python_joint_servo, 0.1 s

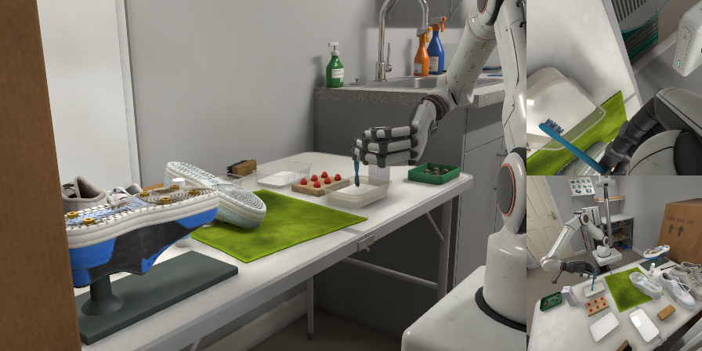R joints 55 33 90 0 129 64, 525 -255 826, 77 62 -15, -59 59 -55, 0, tips 22 55 176, 30 75 178, 6 74 177, -17 72 172, -39 74 155. Torso joints 282. Base. Camera -112 767 1072, 66 -71 -24, -74 -67 -3
arm.servo_j([0.956, 0.569, 1.573, 0.000, 2.244, 1.109])
arm.gripper.move(0.000)
arm.move_thumb(0.022, 0.055, 0.176)
arm.move_index(0.030, 0.075, 0.178)
arm.move_middle(0.006, 0.074, 0.177)
arm.move_ring(-0.017, 0.072, 0.172)
arm.move_little(-0.039, 0.074, 0.155)
torso.move(0.282)
base.move(0.000, 0.000, 0.000)

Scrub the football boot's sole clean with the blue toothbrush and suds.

arm.servo_j([0.958, 0.586, 1.589, 0.027, 2.199, 1.116])
arm.move_thumb(0.025, 0.098, 0.155)
arm.move_index(0.027, 0.046, 0.163)
arm.move_middle(0.007, 0.068, 0.174)
arm.move_ring(-0.017, 0.065, 0.168)
arm.move_little(-0.039, 0.075, 0.155)
